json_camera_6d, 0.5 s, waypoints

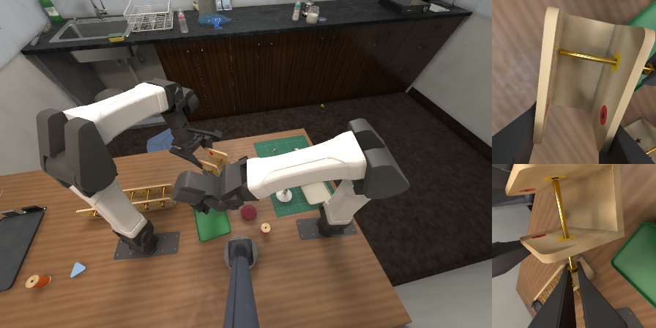R -124 43 564, -51 1 86, 63 68 37, 9. L -136 -13 618, 22 67 71, -53 69 -49, 60. Camera 634, 0 -57 -82
{"right": {"position": [-0.124, 0.043, 0.564], "rotation": [0.580, -0.732, 0.359, 0.632, 0.682, 0.369], "gripper": 0.009}, "left": {"position": [-0.136, -0.013, 0.618], "rotation": [0.823, 0.267, -0.502, -0.526, 0.693, -0.493], "gripper": 0.060}}

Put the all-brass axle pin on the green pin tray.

{"right": {"position": [-0.158, 0.090, 0.534], "rotation": [0.537, -0.741, 0.403, 0.636, 0.670, 0.382], "gripper": 0.000}, "left": {"position": [-0.135, -0.016, 0.621], "rotation": [0.833, 0.258, -0.490, -0.509, 0.705, -0.493], "gripper": 0.050}}
